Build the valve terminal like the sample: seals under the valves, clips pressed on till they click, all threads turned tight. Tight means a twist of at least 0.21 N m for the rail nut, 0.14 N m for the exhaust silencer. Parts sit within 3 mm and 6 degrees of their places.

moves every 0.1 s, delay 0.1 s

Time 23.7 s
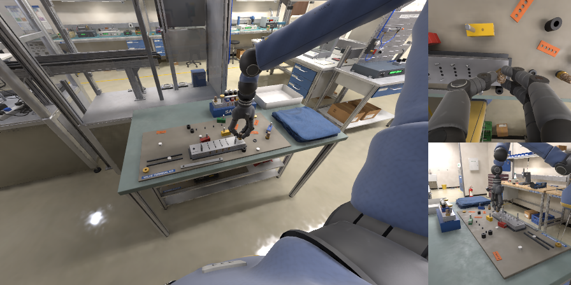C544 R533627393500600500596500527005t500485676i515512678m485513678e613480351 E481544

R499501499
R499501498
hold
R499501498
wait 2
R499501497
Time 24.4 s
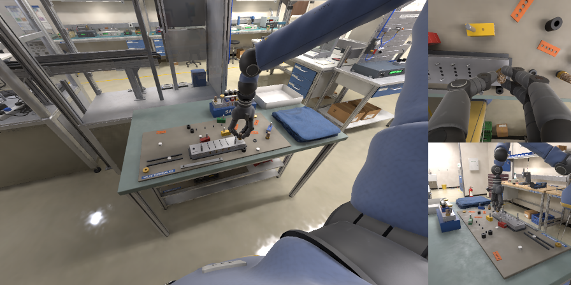C545 R533627393500600500596500527005t500485676i515512678m485513678e613480351 E481544

hold
hold
R500501497
hold
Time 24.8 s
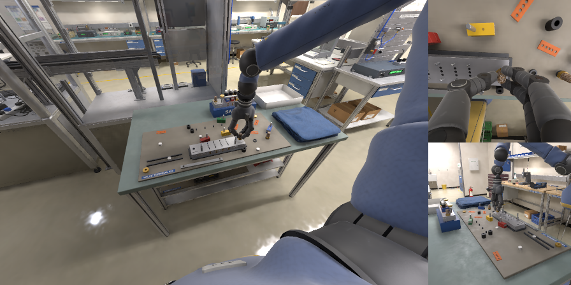C545 R533627392500600500596500527005t500485676i515512678m485513678e613480351 E481544

R501501497
R502501498
hold
hold
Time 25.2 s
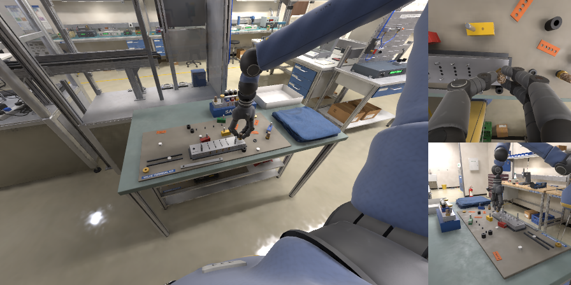C545 R533627392500600500596500527005t500485676i515512678m485513678e614480350 E481544

R502502499
hold
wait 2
R501501499
hold
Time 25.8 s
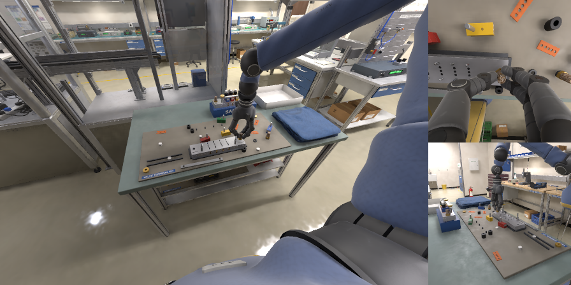C545 R533627393500600500596500527005t500485676i515512678m485513678e614480350 E481544

R501502500
R500502501
hold
R500502501
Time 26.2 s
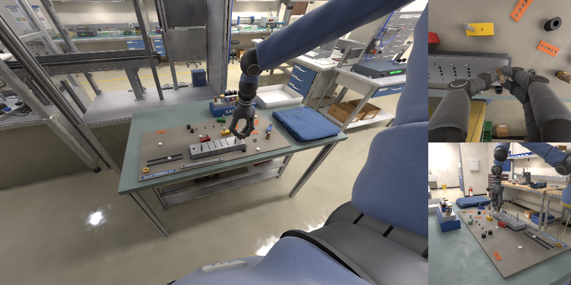C544 R533627393500600500596500527005t500485676i515512678m485513678e614480351 E481544

R499502501
hold
R499501500
hold
